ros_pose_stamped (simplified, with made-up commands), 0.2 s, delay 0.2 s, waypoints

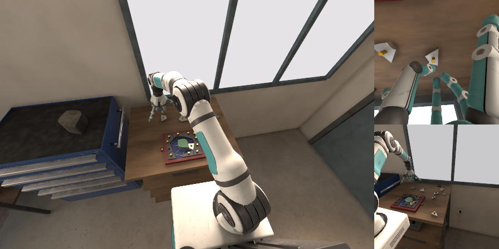R 715 251 101, 5 4 -100, 82 57 6, 19, tips 0 -18 146, 111 -36 131, 10 14 147, -11 14 147, -111 -36 131. Base. Camera 17 177 804, 61 -10 -79, -16 -99 0
pose: {position: {x: 0.7153, y: 0.2514, z: 0.1013}, orientation: {x: 0.466, y: 0.885, z: 0.027, w: 0.013}}
gripper: {position: 0.0192}
thumb: {thumb_x: 0.0000, thumb_y: -0.0177, thumb_z: 0.1463}
index: {index_x: 0.1112, index_y: -0.0361, index_z: 0.1308}
middle: {middle_x: 0.0102, middle_y: 0.0140, middle_z: 0.1471}
ring: {ring_x: -0.0106, ring_y: 0.0143, ring_z: 0.1472}
little: {little_x: -0.1106, little_y: -0.0356, little_z: 0.1314}
base: {forward: 0.0000, left: 0.0000, turn_left: 0.000}

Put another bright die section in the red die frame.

pose: {position: {x: 0.7115, y: 0.2427, z: 0.0754}, orientation: {x: 0.416, y: 0.909, z: 0.003, w: 0.002}}
gripper: {position: 0.0238}
thumb: {thumb_x: 0.0000, thumb_y: -0.0198, thumb_z: 0.1465}
index: {index_x: 0.1126, index_y: -0.0367, index_z: 0.1287}
middle: {middle_x: 0.0116, middle_y: 0.0162, middle_z: 0.1475}
ring: {ring_x: -0.0118, ring_y: 0.0161, ring_z: 0.1470}
little: {little_x: -0.1127, little_y: -0.0370, little_z: 0.1287}
base: {forward: 0.0001, left: 0.0005, turn_left: 0.000}
